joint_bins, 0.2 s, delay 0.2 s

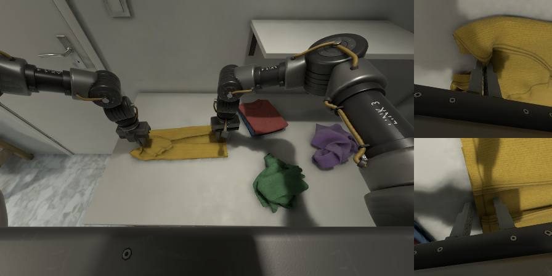R joints 95 7 -114 90 -67 5 165, 521 -73 20, 0 0 -100, -13 99 0, 36. L joints 103 36 -127 109 -58 1 -18, 485 283 21, 0 -2 -100, 4 -100 2, 4. Torso joints 667. Base. Head 0 54. Camera 123 0 573, 58 0 -81, 0 -100 0

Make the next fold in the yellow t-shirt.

127 128 128 127 129 128 127 83 128 128 128 127 128 128 128 3 128 128 128 128 128 128
